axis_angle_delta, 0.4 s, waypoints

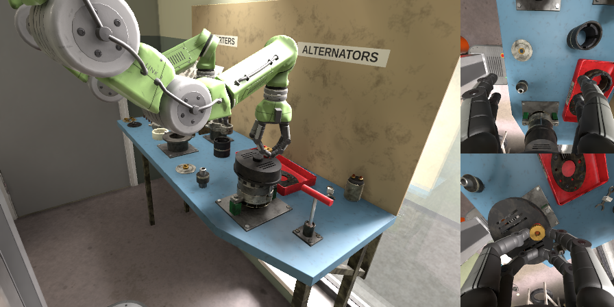R 551 -115 190, 0 0 -100, 86 -51 0, 20, tips 18 -17 147, 18 18 147, -18 7 143, -18 -5 143. L 507 161 195, 0 0 -100, 100 0 0, 126, tips 19 74 147, 18 -73 147, -18 -73 147, -18 74 147. Base. Camera 64 -592 500, 54 73 -43, 82 -58 4

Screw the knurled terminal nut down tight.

right position: 0.0 0.0 0.0; rotation: -0.54 0.37 -0.76 0.2; gripper: 2.7; thumb: 0.0 -0.4 0.0; index: 0.0 0.4 0.0; middle: 0.0 0.4 0.0; ring: 0.0 -0.4 0.0
left position: 0.0 0.0 0.0; rotation: -0.23 0.02 0.97 0.8; thumb: 0.0 0.0 0.0; index: 0.0 0.0 0.0; middle: 0.0 0.0 0.0; ring: 0.0 0.1 0.0
base: 0.1 0.0 0.0
